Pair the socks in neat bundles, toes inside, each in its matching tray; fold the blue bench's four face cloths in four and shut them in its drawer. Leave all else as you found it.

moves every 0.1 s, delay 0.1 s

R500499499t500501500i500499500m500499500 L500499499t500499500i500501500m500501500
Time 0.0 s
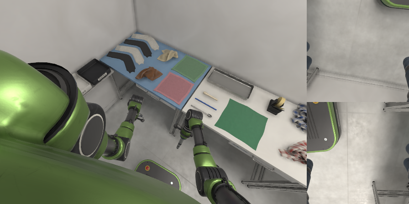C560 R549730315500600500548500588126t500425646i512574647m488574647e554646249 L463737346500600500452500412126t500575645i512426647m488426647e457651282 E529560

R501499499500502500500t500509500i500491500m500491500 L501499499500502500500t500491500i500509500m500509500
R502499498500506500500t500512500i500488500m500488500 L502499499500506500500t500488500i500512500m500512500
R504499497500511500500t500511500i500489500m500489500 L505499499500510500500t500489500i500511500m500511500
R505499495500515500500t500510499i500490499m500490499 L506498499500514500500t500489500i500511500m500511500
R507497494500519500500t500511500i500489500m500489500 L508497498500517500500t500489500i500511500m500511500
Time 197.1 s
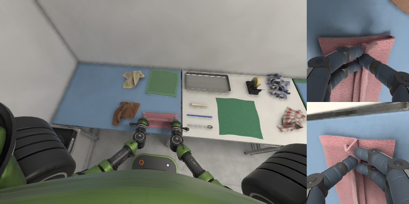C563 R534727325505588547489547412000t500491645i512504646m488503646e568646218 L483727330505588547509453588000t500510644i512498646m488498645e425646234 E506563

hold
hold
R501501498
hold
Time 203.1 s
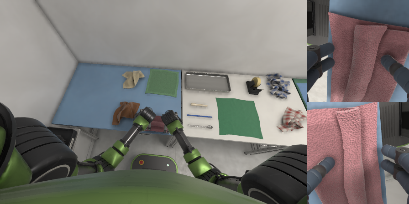C563 R523725321498598482481482403065t500458646i512541647m488540647e556651237 L489726326498599483502517599065t500542646i512459647m488459647e441651249 E506563

hold
R500500495 L499500495
R499501490 L499500491
R499501486 L498501487
R498501485 L498501485
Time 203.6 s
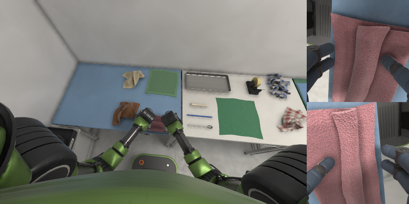C563 R523726319498598482481482403065t500458646i512541647m488540647e557650236 L489726325498599483502517599065t500542646i512459647m488459647e440650248 E506563

R498500485 L498501484
R498500485 L498500484
R499500485 L499500485
R499500485 L498500485
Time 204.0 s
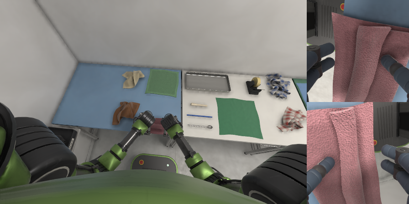C563 R522726315498598483481483403066t500458646i512541647m488540647e559650233 L488726320498599483502517599065t500542646i512459647m488459647e438650245 E506563

R499500485 L498500484
R498500485 L498499483
R498500486 L498499483
R498500485 L498500482
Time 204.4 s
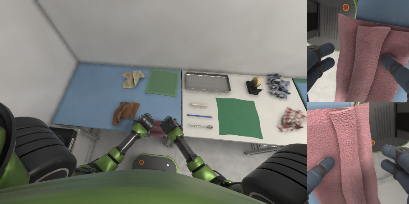C563 R522726310498598483481483403066t500458646i512541647m488540647e561650230 L487726315498599483502517599065t500542646i512459647m488459647e435650242 E506563

R499500486 L499500483
R499499487 L498500483
R499499490 L499500488
L499500493
